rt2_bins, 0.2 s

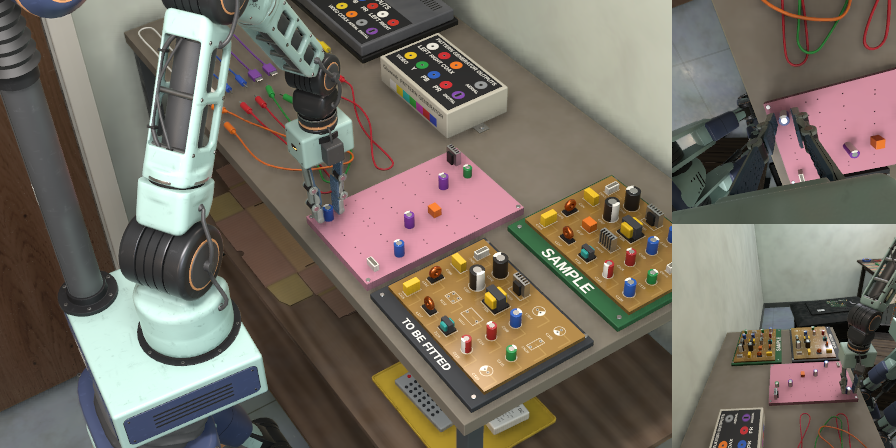R 353 227 31, 0 0 -100, 100 8 0, 27. Camera -176 -1094 1312, 28 68 -68, 89 -44 -7

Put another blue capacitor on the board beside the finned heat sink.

0 128 128 128 128 128 128 235
